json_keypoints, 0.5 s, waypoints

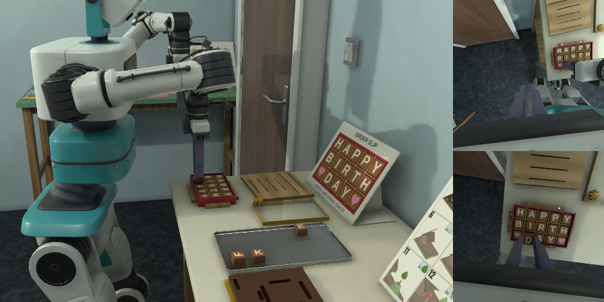R 318 72 59, 0 0 -100, 15 -99 0, 26. L 260 260 218, 0 0 -100, 16 -99 0, 14. Base. Camera 335 -1200 562, 5 94 -33, 100 -5 2
{"right": {"points": [317.4, 72.3, 179.4, 314.0, 95.1, 59.3, 321.1, 49.4, 59.4]}, "left": {"points": [259.5, 259.6, 337.9, 262.4, 243.2, 217.9, 257.1, 276.3, 218.0]}, "base": [0.0, 0.0, 0.000]}

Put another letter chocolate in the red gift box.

{"right": {"points": [317.4, 71.7, 171.5, 314.1, 93.3, 51.5, 321.2, 50.5, 51.4]}, "left": {"points": [259.5, 259.8, 338.0, 262.6, 243.4, 218.0, 257.2, 276.4, 218.0]}, "base": [0.1, 0.0, 0.000]}
